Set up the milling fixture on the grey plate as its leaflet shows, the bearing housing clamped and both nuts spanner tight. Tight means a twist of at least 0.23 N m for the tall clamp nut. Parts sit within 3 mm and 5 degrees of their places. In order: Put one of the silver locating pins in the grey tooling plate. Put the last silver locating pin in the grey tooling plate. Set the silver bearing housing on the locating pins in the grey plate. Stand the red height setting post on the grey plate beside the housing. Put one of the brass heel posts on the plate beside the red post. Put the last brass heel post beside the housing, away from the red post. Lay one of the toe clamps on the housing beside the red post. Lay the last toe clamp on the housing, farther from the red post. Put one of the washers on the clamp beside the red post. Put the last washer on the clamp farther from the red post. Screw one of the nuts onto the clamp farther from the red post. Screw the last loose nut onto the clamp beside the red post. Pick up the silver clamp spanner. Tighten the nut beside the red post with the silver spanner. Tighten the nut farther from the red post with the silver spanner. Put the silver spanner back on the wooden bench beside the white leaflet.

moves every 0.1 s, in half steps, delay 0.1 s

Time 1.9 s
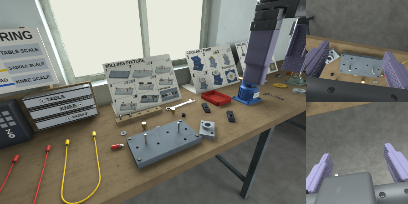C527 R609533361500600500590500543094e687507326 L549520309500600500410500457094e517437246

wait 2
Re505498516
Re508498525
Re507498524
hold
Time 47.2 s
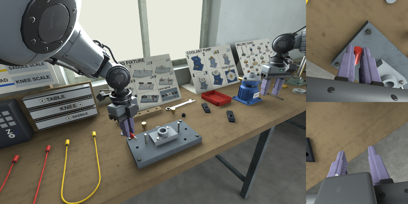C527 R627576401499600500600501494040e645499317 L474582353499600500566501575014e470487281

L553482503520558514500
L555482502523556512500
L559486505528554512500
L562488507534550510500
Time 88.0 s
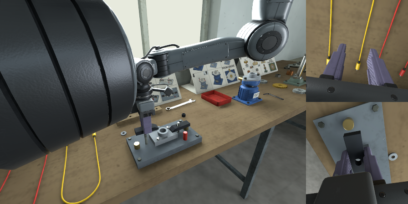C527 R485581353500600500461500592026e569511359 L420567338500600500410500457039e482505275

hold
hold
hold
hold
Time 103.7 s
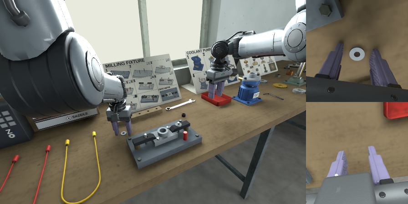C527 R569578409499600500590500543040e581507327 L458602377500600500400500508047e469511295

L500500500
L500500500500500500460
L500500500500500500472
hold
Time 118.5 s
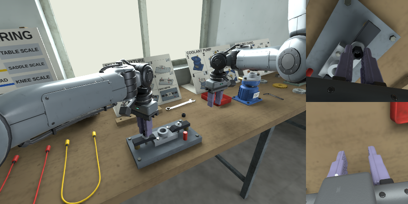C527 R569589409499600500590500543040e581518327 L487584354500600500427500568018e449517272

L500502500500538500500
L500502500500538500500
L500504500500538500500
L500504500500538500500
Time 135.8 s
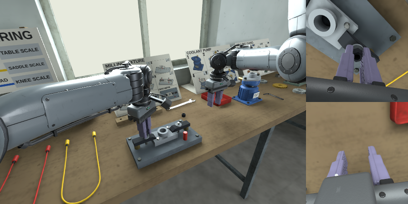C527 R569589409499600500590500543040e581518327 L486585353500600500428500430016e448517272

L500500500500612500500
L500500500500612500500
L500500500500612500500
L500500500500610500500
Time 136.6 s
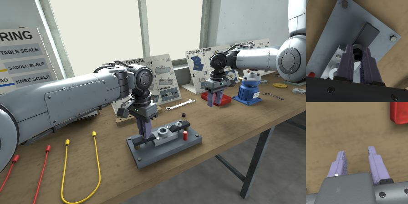C527 R569589409499600500590500543040e581518327 L486585353500600500442500582016e450517274

L500500500500612500500e508510525
L500500500500612500500
L500500500500610500500
L500500500500612500500e502506520
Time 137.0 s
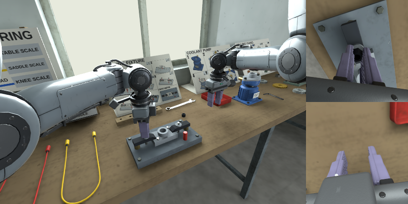C527 R569589409500600500590500543040e581518327 L486585353500600500514500599016e452519278

L500500500500612500500e501502509
L500500500500612500500e501502502
L500500500500610500500e502502499
L500500500500610500500e503502498
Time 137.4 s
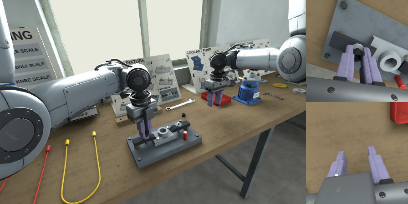C527 R569589409500600500590500543040e582518327 L486585353500600500590500544016e453520281

L500500500500612500500e502500496
L500500500500614500500e502500499
L500500500500612500500e503500501
L500500500500612500500e504502502
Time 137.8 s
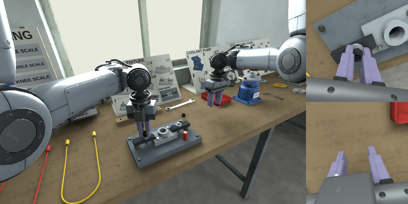C527 R569589409499600500590500543040e581518327 L486585353500600500596500471016e453520281

L500500500500604500515
L500500500500564500512e504502507
L500500500500522500500
hold
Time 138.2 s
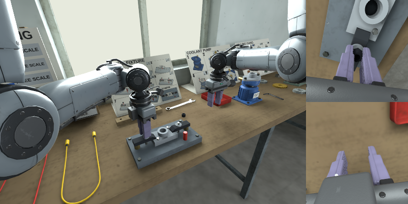C527 R569589409499600500590500543040e581518327 L486585353500600500554500416016e454520282

hold
hold
hold
hold
L500500500500452500500
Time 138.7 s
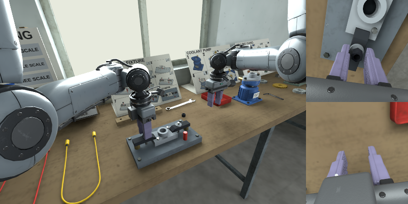C527 R569589409499600500590500543040e581518327 L486585353500600500553500415028e454520282

L500500500500404500500
L501500497500390500500
L500500500500388500500
L498500501502388499500
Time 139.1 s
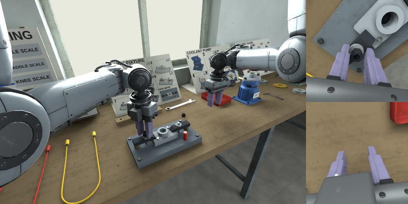C527 R569589409499600500590500543040e581518327 L486585353500600499591499458028e454519278

L500500500503388501500
L500498500501388502500
L501500502500388500500
L500500500500390500500
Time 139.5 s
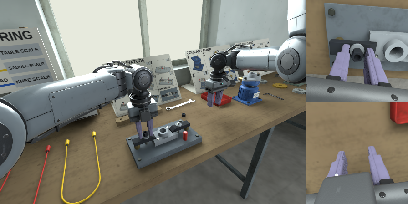C527 R569589409499600500590500543040e581518327 L486585353500600500586500552028e451517273

L500500500500390500500
L498500501500388500500
L500500500501388502500
L500500500501390502500
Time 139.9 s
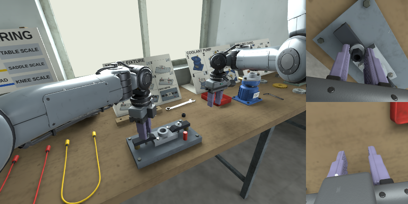C527 R569589409499600500590500543040e581518327 L486585353501600500527500596028e450517272

L498500501500390500500
L500500500500388500500
L502500499500388500500
L498500501500388500500
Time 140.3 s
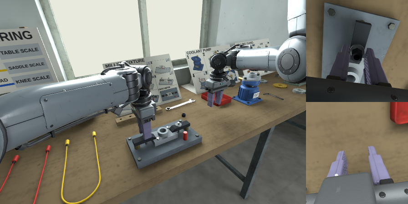C527 R569589409499600500590500543040e581518327 L486585353500600500445500583028e448517272

L500500500500388500500
L500500500501390502500
L500500500500390500500e505506525
L500500500500388500500
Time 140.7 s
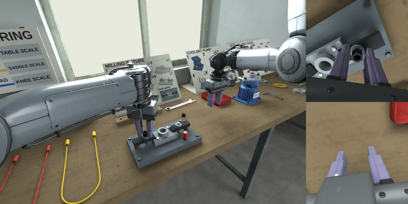C527 R569589409500600500590500543040e581518327 L486585353499600500400499502028e449518275

L503500501500388500500
L498500501498388501500
L500500500498390501500
L500500500500390500500e510504517
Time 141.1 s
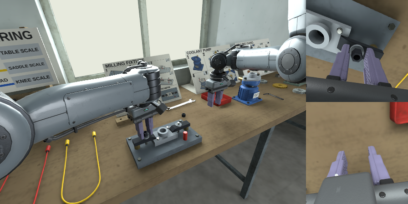C527 R569589409499600500590500543040e581518327 L486585353500600500434500425028e451520281

L500500500500388500500e508502502
L499502498500388500500e502500499
L497500499500388500500e502500499
L500500500500388500500e502498499
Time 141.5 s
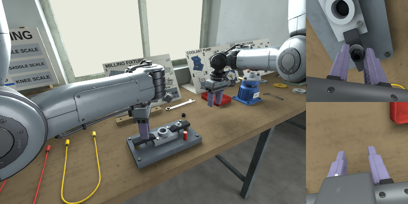C527 R569589409499600500590500543040e581518327 L486585353500600500503500400028e452520281

L501500502500388500500e502498496
L500500500500388500500e503500498
L500500500500388500500e503500498
L500500500500388500500e503500498
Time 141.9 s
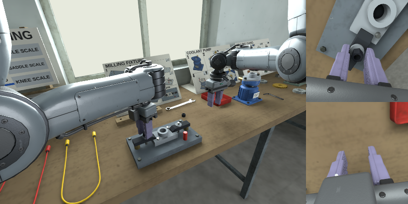C527 R569589409499600500590500543040e581518327 L486585353500600500584499446028e453520281

L500500500500396500472e504500500
L502500499500436500500
L500500500500478500500
L500500500
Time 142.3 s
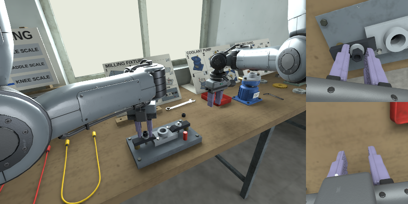C527 R569589409499600500590500543040e581518327 L486585353501600500600499504022e454520281

hold
hold
hold
hold
L500500500500548500500
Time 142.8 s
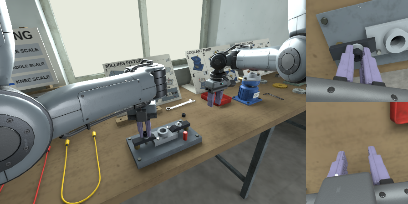C527 R569589409499600500590500543040e581518327 L486585353501600500600499504016e454520281

L500500500500596500500
L500500500500612500500
L500500500500612500500
L500500500500612500500
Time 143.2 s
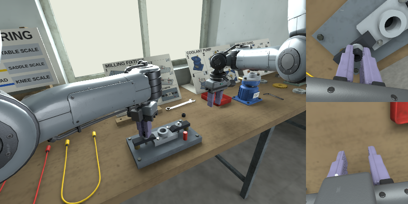C527 R569589409499600500590500543040e581518327 L486585353501600500580499440016e451519277

L500500500500612500500
L500500500500612500500
L500500500500612500500
L500500500500612500500
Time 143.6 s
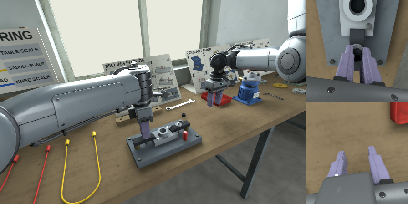C527 R569589409499600500590500543040e581518327 L486585353500600499506499400016e449517274

L500500500500612500500
L500500500500612500500
L500500500500610500500
L500500500500610500500
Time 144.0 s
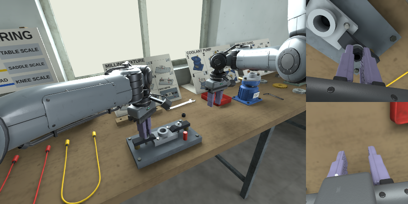C527 R569589409499600500590500543040e581518327 L486585353500600500428499431016e448517272

L500500500500612500500
L500500500500612500500
L500500500500610500500
L500500500500610500500
